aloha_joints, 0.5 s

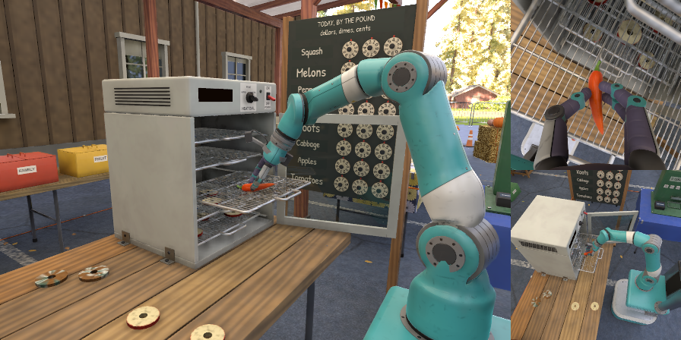R joints 15 14 97 9 51 18, 522 -62 906, 50 14 -86, 48 -87 14, 10, tips 0 -13 122, 10 11 122, -10 13 124. Torso joints 372. Camera 48 627 1125, 55 -81 -21, -82 -57 1
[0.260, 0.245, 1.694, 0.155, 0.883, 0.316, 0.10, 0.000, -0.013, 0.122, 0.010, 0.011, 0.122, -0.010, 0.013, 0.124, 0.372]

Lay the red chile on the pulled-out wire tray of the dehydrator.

[0.259, 0.246, 1.696, 0.155, 0.879, 0.318, 0.15, 0.000, -0.016, 0.122, 0.010, 0.014, 0.123, -0.010, 0.017, 0.124, 0.371]
